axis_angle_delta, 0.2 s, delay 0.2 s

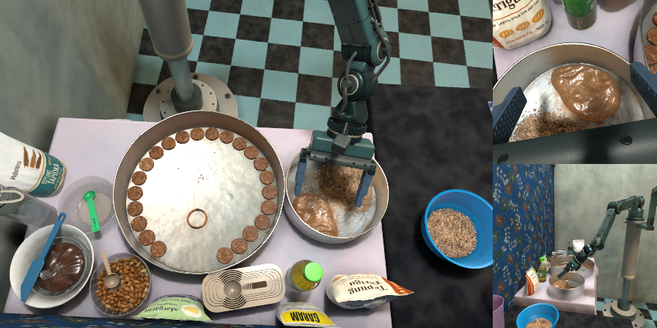R 499 400 604, 70 -10 -71, -13 -99 0, 110. Camera 709 235 1262, -38 0 -93, -5 100 2

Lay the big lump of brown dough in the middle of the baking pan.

position: 0.1 0.0 -3.4; rotation: 0.93 -0.28 -0.22 0.1
